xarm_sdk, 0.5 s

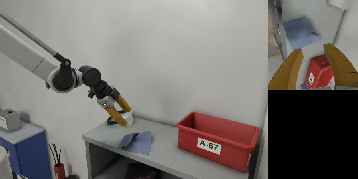R 514 191 153, 56 24 -79, 36 79 49, 55. Camera 380 -557 493, 22 94 -27, 97 -23 -1
arm.set_servo_cartesian([513.9, 191.3, 153.2, 148.3, 21.2, 143.1])
arm.set_gripper_position(422)

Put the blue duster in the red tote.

arm.set_servo_cartesian([538.8, 171.1, 124.2, 148.9, -2.4, 106.3])
arm.set_gripper_position(363)
